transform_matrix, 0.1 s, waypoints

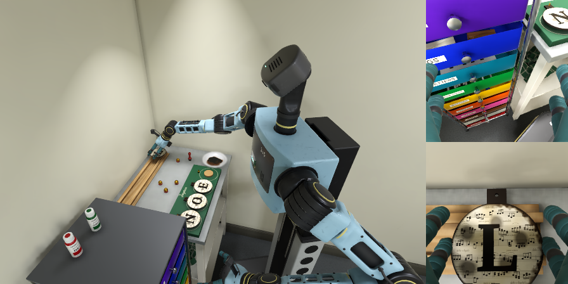R 537 -626 63, 52 -22 -82, -38 -92 0, 92, tips 19 -54 131, 19 54 131, -19 55 131, -19 -55 131. L 296 179 112, 63 -58 -52, -68 -74 -1, 112, tips 19 66 131, 19 -66 131, -19 -66 131, -19 66 131. Base. Camera 362 591 939, -12 -81 -57, -99 14 0
right matrix: 0.761 -0.384 0.523 0.537 -0.317 -0.924 -0.215 -0.626 0.566 -0.002 -0.825 0.063; gripper: 0.092; thumb: 0.019 -0.054 0.131; index: 0.019 0.054 0.131; middle: -0.019 0.055 0.131; ring: -0.019 -0.055 0.131
left matrix: 0.378 -0.678 0.631 0.296 -0.359 -0.735 -0.575 0.179 0.854 -0.009 -0.521 0.112; gripper: 0.112; thumb: 0.019 0.066 0.131; index: 0.019 -0.066 0.131; middle: -0.019 -0.066 0.131; ring: -0.019 0.066 0.131
base: 0.000 0.000 0.000

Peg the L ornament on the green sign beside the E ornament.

right matrix: 0.765 -0.383 0.517 0.535 -0.317 -0.924 -0.215 -0.625 0.560 0.001 -0.829 0.065; gripper: 0.091; thumb: 0.019 -0.054 0.130; middle: -0.019 0.049 0.132; ring: -0.019 -0.049 0.132
left matrix: 0.377 -0.678 0.631 0.295 -0.358 -0.735 -0.576 0.179 0.854 -0.009 -0.520 0.112
